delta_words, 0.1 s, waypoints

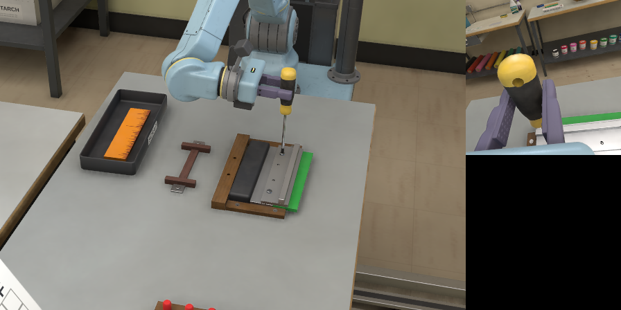R 118 735 1257, 97 5 -22, -22 -1 -98, 30. Camera 903, 1 57 82, 100 -3 0

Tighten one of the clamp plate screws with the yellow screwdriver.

R left 3 down 2 away 2 cw 12 close 30
